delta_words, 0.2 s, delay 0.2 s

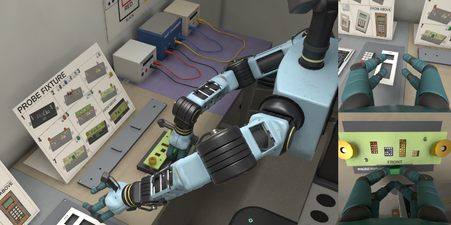R 31 1039 942, -9 99 10, 49 -4 87, 13, tips 18 -14 129, 19 15 131, -19 5 130, -19 -5 130. L -210 967 697, -77 58 26, 33 0 95, 32, tips 19 24 131, 19 -24 131, -19 -24 131, -19 24 131. Base. Camera 1080, 0 67 74, 100 0 0

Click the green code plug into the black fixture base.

R down 15 away 1 tipaway 0 close 13t500525487i499459470m500465471r500535471 L right 0 open 1t500500500i500500500m500501500r500500500 B500500500
